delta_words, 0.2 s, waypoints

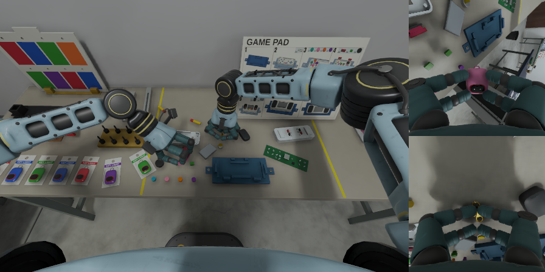R 63 548 361, -5 99 -16, 95 0 -30, 0, tips 18 -8 108, 19 9 108, -19 9 109, -19 -8 109. L -48 446 216, 64 71 -30, 64 -71 -30, 22, tips 18 19 107, 19 -19 107, -19 -17 106, -19 17 106. Base. Head 0 56. Camera 1323, 0 83 56, 100 0 0

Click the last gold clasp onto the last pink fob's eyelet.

R down 1 tipaway 0 close 1t500500501i500500501m500499500r500501500 L right 0 close 15t500489492i500517487m500515488r500486489 B500500500 E500500
